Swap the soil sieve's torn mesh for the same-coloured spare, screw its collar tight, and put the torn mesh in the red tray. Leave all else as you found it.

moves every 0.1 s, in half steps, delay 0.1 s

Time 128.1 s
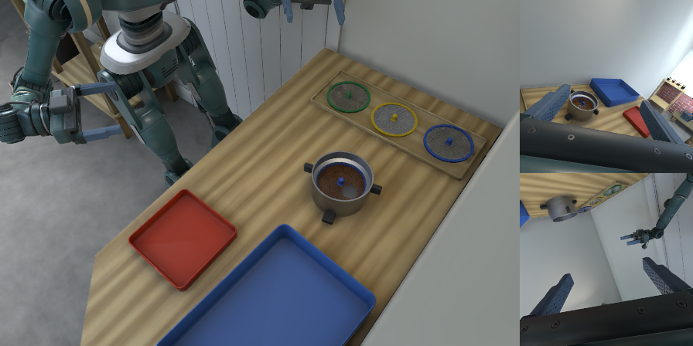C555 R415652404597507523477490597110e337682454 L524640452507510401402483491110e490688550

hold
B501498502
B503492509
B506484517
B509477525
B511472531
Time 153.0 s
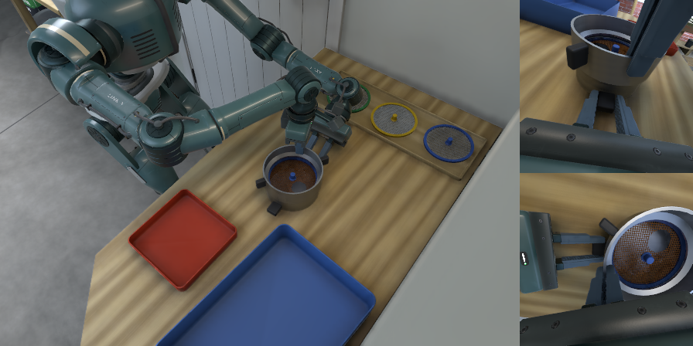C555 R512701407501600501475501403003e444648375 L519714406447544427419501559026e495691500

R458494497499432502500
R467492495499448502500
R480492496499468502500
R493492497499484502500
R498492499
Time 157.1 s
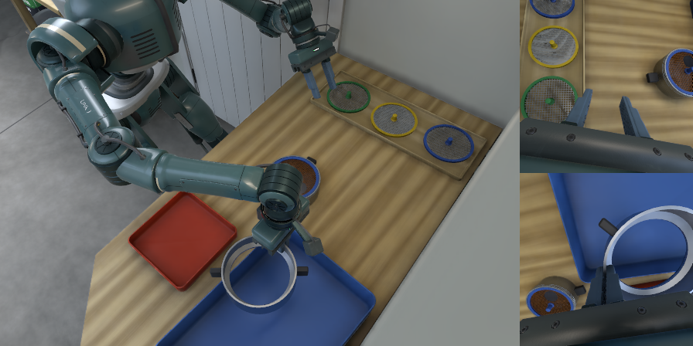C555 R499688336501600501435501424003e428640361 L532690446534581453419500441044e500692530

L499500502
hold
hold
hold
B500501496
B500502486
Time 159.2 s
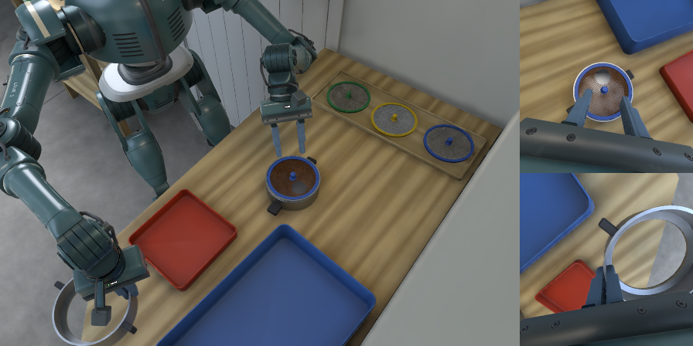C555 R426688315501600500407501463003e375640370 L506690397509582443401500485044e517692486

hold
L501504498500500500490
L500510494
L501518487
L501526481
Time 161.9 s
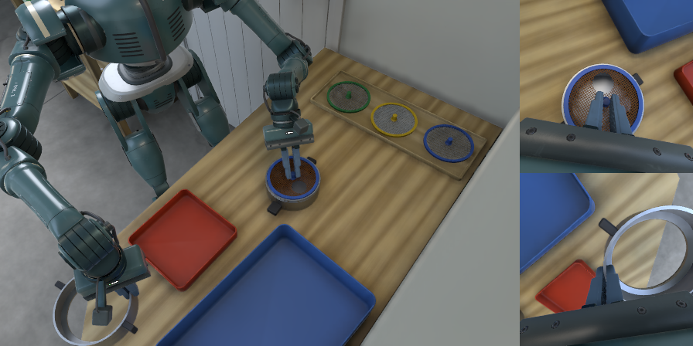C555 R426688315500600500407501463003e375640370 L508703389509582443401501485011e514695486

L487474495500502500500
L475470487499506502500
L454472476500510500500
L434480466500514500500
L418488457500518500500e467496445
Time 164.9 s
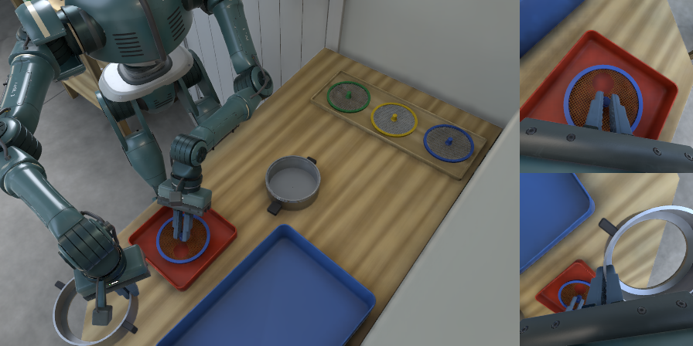C555 R426688315500600500407501463003e375640370 L440712355480582446406500534011e485685449

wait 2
L500500500
L500504500
L500508500
L501510503
L502510501
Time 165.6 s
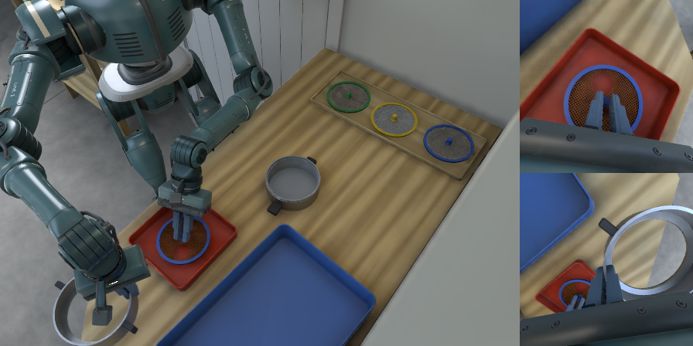C555 R426688315500600500407501463003e375640370 L440713355480582446406500534011e485685450

L500510500
L500510500
L499512502
L500500500
hold
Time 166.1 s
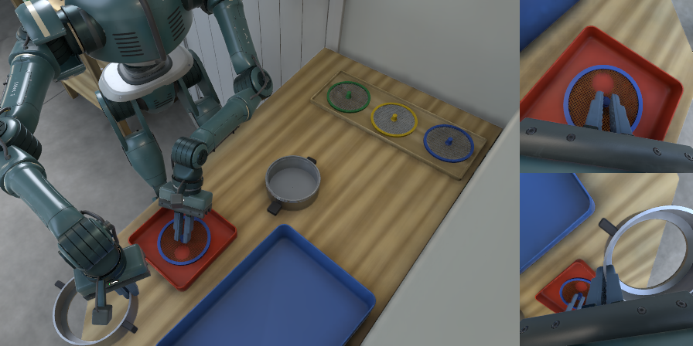C555 R426688315501600500407501463003e375640370 L440714355480582446406500534011e485686450

L500500500
hold
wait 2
L500500500500500500511
hold
hold
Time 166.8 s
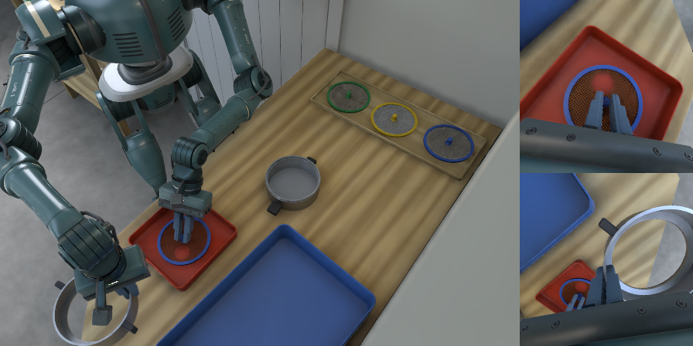C555 R426688315500600500407501463003e375640370 L440714355480582446406500534016e485686450

hold
L500496500500500500519
L500490500
L502478501
L507462503500498500500
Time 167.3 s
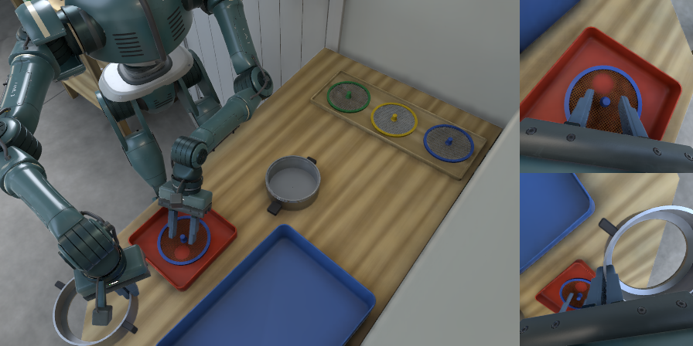C555 R426688315500600500407501463003e375640370 L440714355480582446406500534040e485686450

L518448508500496500500
L535440515500494500500
L554440521498490499500
L574450529498484499500
L587468537500482500500
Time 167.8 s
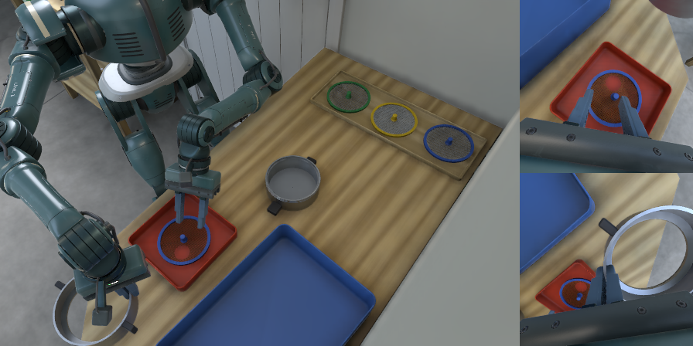C555 R426688315501600500407501463003e375640370 L450699359484581444404501528041e491682450

L597484539500482500500e551514543
L602494541498480499500
L603500544498478499500
L605500544498478499500
L606500542498480499500
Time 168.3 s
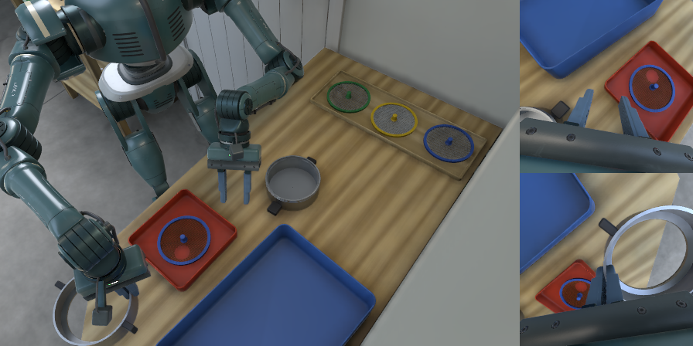C555 R426688315501600500407501463003e375640370 L476695369495581441400501510041e506685462

L606500542498480499500
L603500544498480499500
L603500544499478497500e533504555
L605500544501478498500e529502554
L605500544500478500500
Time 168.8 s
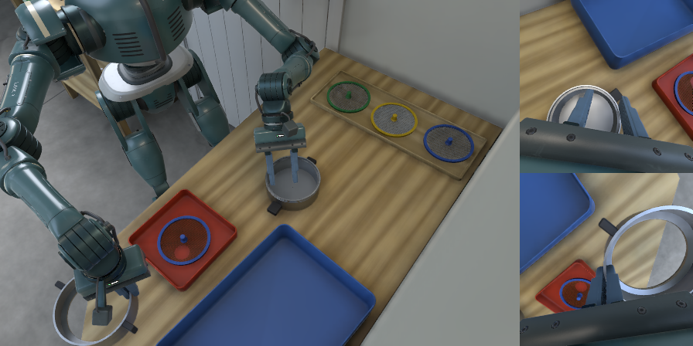C555 R426688315501600500407501463003e375640370 L504695381507579440400502490041e518686478

L605500544498480499500
L605500544498480499500
L605498544498478499500
L605498544498478499500
L605500544498478499500
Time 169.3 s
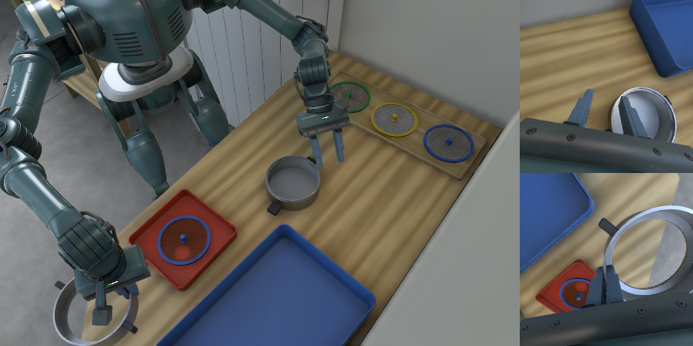C555 R426688315501600500407501463003e375640370 L533695393519579441404501471041e525684492

L605500544498480499500
L604500546498480499500
L604498546498478499500
L604498546499478497500e509490525
L604500546499478497500
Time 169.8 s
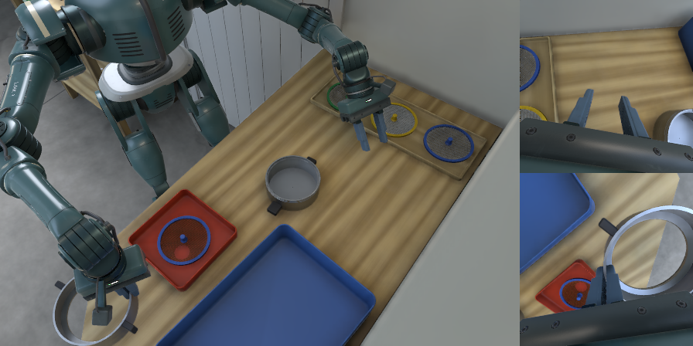C555 R426688315501600500407501463003e375640370 L561695405530578445412501453041e530680503

L604500546498478499500
L604500546498480499500
L602500545498480499500
L599504544498480499500
L595510542499480497500
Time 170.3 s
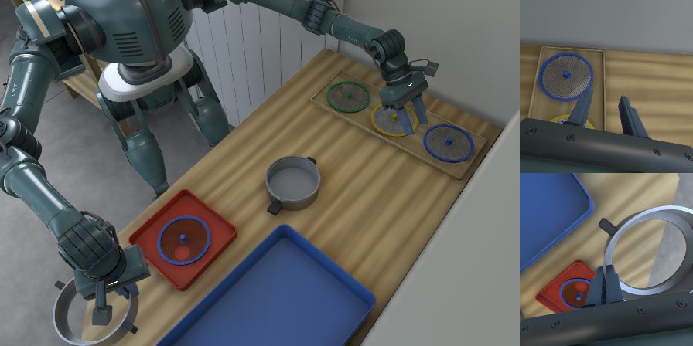C555 R426688315501600500407501463003e375640370 L586695415540577450421501439041e532677507

L586516538499482497500
L571518532498484499500
L555518525498488499500
L537514516498492499500
L522508509
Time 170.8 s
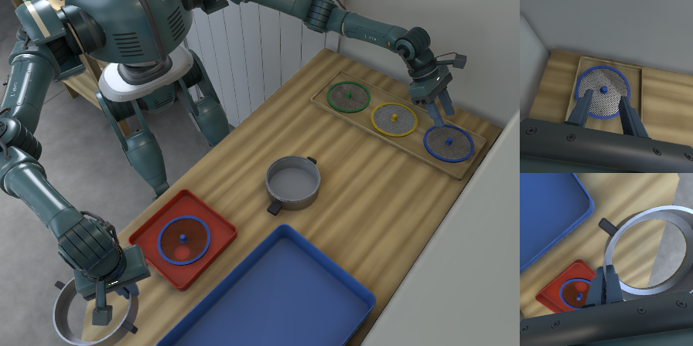C555 R426688315500600500407501463003e375640370 L608700425547576455432500427041e533674506

L509502504501498498500
hold
hold
hold
L501504498500500500493
L502510494
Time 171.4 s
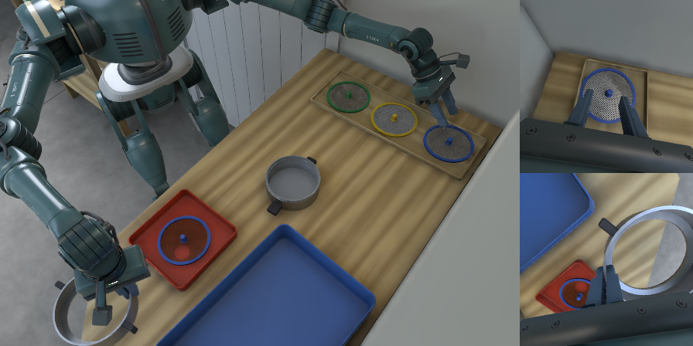C555 R426688315500600500407501463003e375640370 L610700426549575456433500426041e533673505

L505518487
L508524482
L509530480
L509534480
L508534482
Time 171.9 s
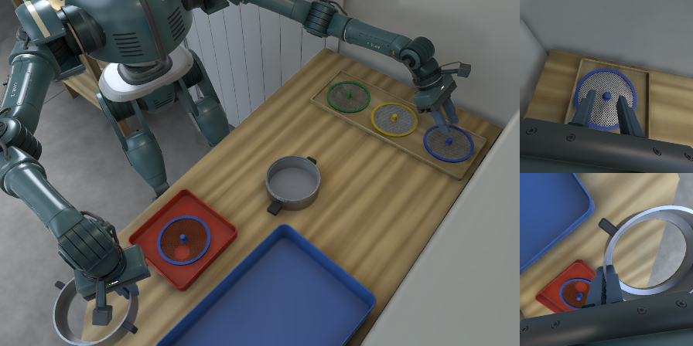C555 R426688315500600500407501463003e375640370 L612705422549576456432500426034e533674500

L508530486
L508526492
L506520496
L503512497
L503506499
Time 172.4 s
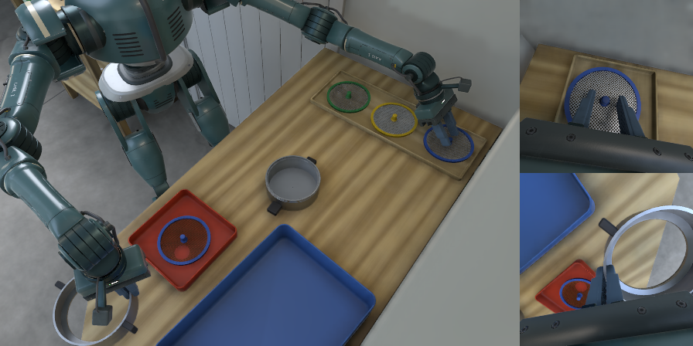C555 R426688315500600500407501463003e375640370 L613713419549576456432500426034e531674494

hold
L500502500
L498500499497500501474
L500500500
hold
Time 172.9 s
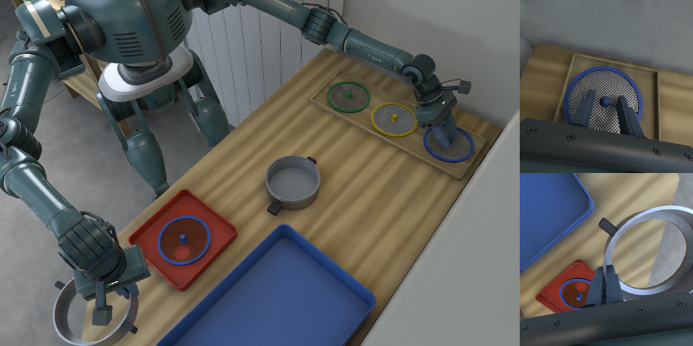C555 R426688315500600500407501463003e375640370 L614714419548575456432500426032e531675494

L500500500
hold
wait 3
L500498500
L500494500
L500486500
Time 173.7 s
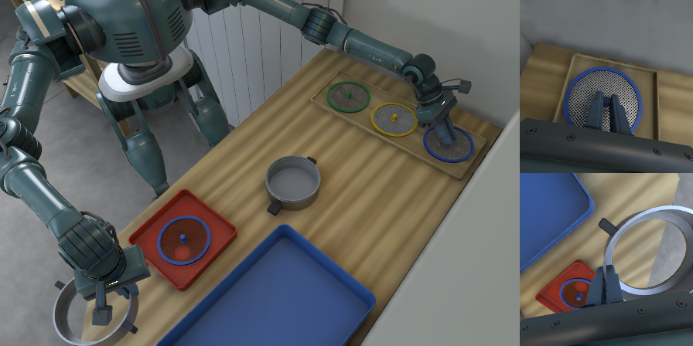C555 R426688315500600500407501463003e375640370 L614714419548575455432499426011e531675494

L498476499
L492464499
L482454497500504500500
L465446490502508501500e502500516
L447444482500510500500
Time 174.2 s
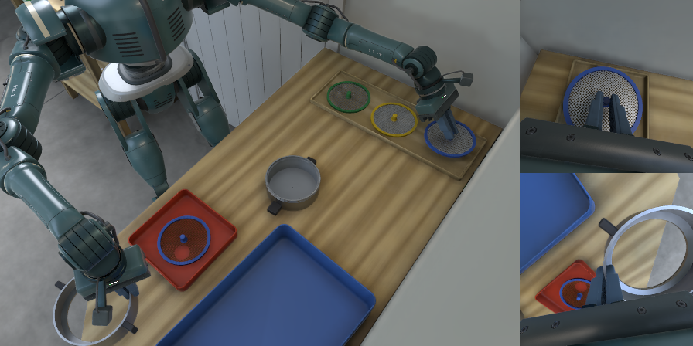C555 R426688315500600500407501463003e375640370 L612708418548575455432499426011e532673496

L428452476500514500500
L413466474500518500500
L401482471500522500500
L394494468500522500500
L392500468501524503500
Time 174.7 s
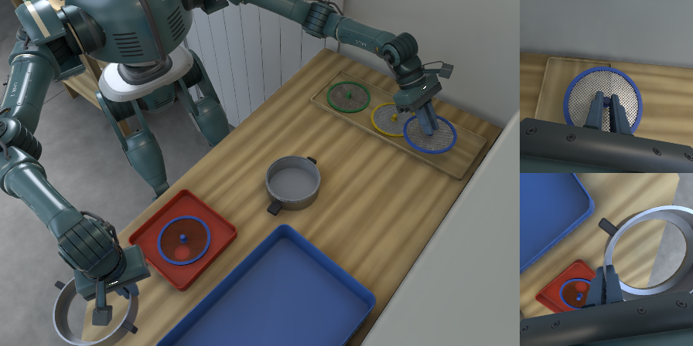C555 R426688315500600500407501463003e375640370 L592695412542575449422500437011e532676503

L390500467499524502500
L390502467499524502500e488522502
L390502467500522500500e486524492
L390500467500522500500
L392500468499522502500
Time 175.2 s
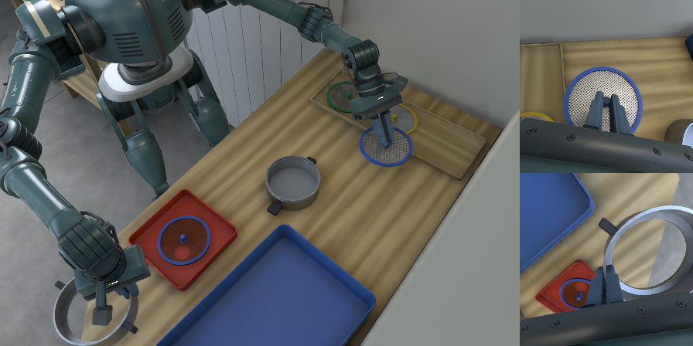C555 R426688315500600500407501463003e375640370 L566695405531575442412500453011e529681505

L394502468501522503500
L398502470500522500500
L401502471500522500500
L407506474500520500500
L419504475500516500500
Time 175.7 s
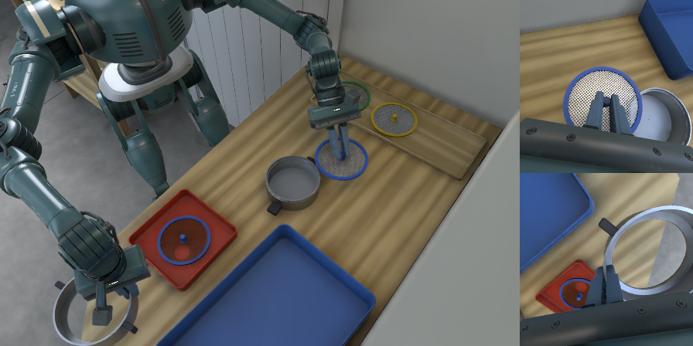C555 R426688315500600500407501463003e375640370 L535696396518575437404500473011e526685500

L434504481499514502500
L453502487499510502500
L471502492500506500500
L486502496500504500500
hold
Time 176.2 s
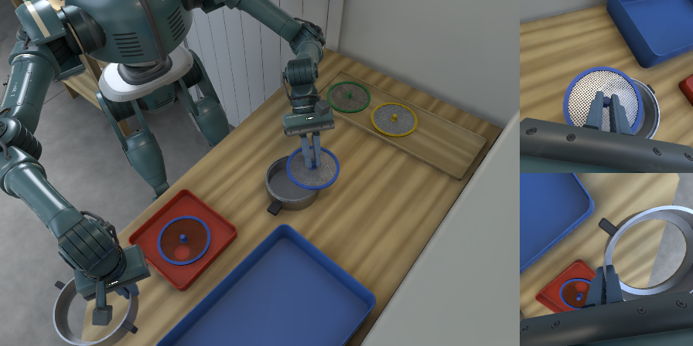C555 R426688315500600500407501463003e375640370 L519697391511575435401500484011e524688495

L502500501
hold
L500500500
L492502499
L482504497
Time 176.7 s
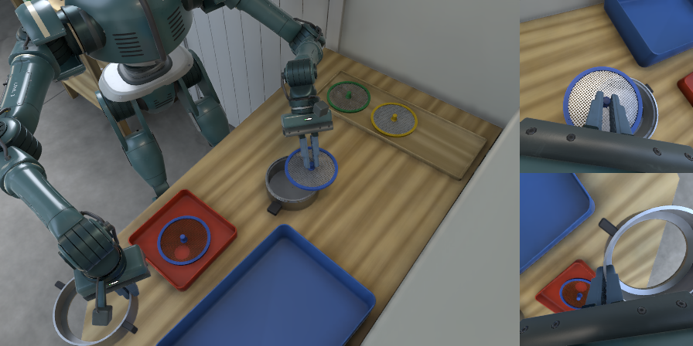C555 R426688315500600500407501463003e375640370 L519697391510575435401500485011e524688495

L467508495
L457510493501500498500
L457514493
L466514494
L479514498
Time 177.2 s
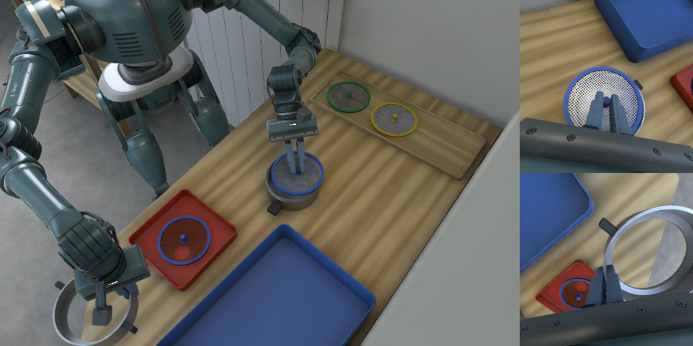C555 R426688315500600500407501463003e375640370 L509700390510575435401501485011e521690492

L492508499
hold
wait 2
L500502500
L499508502
L499512502
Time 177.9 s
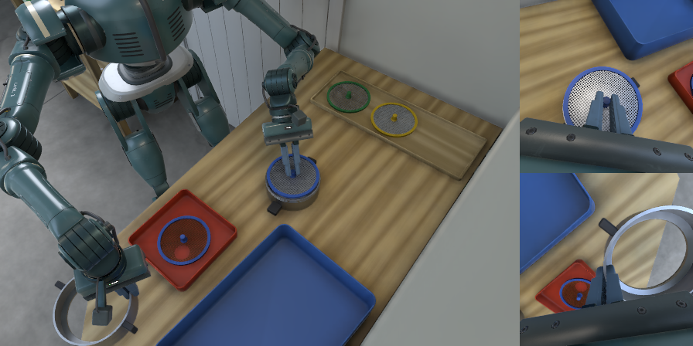C555 R426688315500600500407501463003e375640370 L508701389510575435401501485011e520691491

L502512501
L502512501
L500512500
L500508500
L500500500
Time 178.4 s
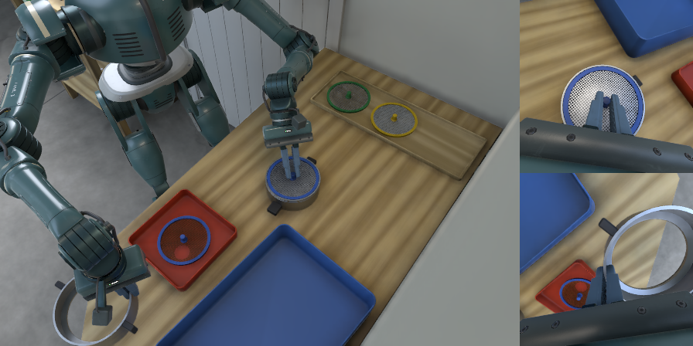C555 R426688315501600500407501463003e375640370 L508704389510575435401501485011e519692493

hold
hold
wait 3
L500500500500500500511
hold
hold
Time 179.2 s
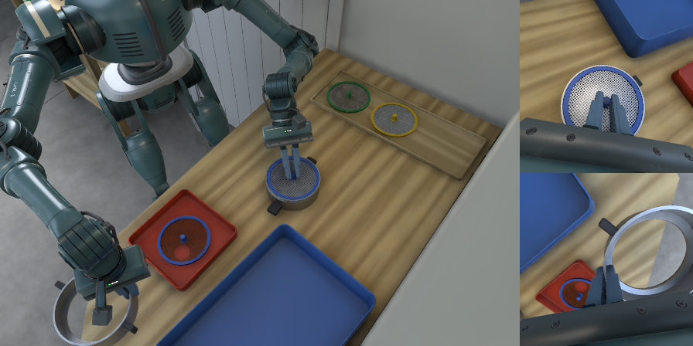C555 R426688315500600500407501463003e375640370 L508704389510575435401501485014e519692492

hold
L499500502500500500536
L499494502
L500486504
L500470511
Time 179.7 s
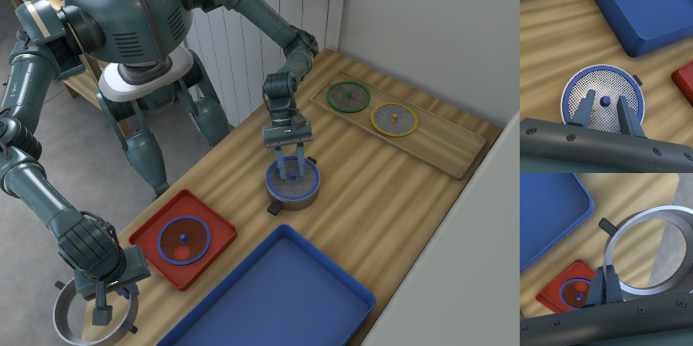C555 R426688315500600500407501463003e375640370 L508704390510575435401501485040e519692493

R501498503 L498456514
R507498514500494500500 L496442516500502500500
R513500525500488500500 L495436513497504501500
R521502537499480502500 L491444505497512503500
R530500552499474502500 L490458493494520504500
